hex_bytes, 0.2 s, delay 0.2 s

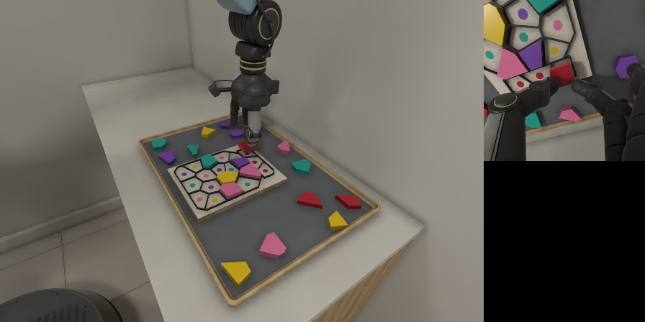R 28 367 579, 0 100 1, -17 -1 99, 17, tips 0 -20 176, 30 96 176, 0 20 178, -30 99 175. Camera 444, 1 62 79, 100 -2 0

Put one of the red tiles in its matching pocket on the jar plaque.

80380681B800800800FC38007E8811800800800800826813800800800
